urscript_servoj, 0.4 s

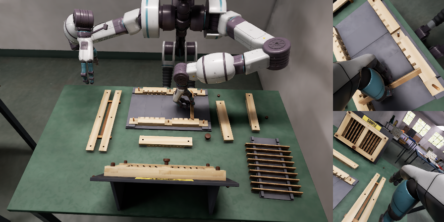R joints 31 70 38 134 77 -100 30, 501 -459 279, 0 0 -100, 100 0 0, 119, tips 21 -14 152, 30 130 154, 6 130 155. L joints 131 29 -109 125 88 -79 5, 496 57 46, 1 68 -74, -1 74 68, 0, tips 21 -47 153, 34 -67 155, 8 -68 154. Torso joints 376. Base. Camera 1410 -53 1055, -64 -2 -76, -3 100 0
servoj([0.5494, 1.2208, 0.6552, 2.3306, 1.3489, -1.7463, 0.5242]) # right
rq_move(0) # right
set_thumb([0.021, -0.014, 0.152]) # right
set_index([0.030, 0.130, 0.154]) # right
set_middle([0.006, 0.130, 0.155]) # right
servoj([2.2916, 0.5129, -1.9037, 2.1869, 1.5429, -1.3829, 0.0871]) # left
rq_move(255) # left
set_thumb([0.021, -0.047, 0.153]) # left
set_index([0.034, -0.067, 0.155]) # left
set_middle([0.008, -0.068, 0.154]) # left
set_torso([0.376])
set_base([0.000, 0.000, 0.0000])

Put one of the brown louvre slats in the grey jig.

set_thumb([0.021, -0.013, 0.152]) # right
servoj([2.2842, 0.5239, -1.9089, 2.1812, 1.5427, -1.3803, 0.0876]) # left
set_thumb([0.022, -0.049, 0.152]) # left
set_index([0.034, -0.066, 0.154]) # left
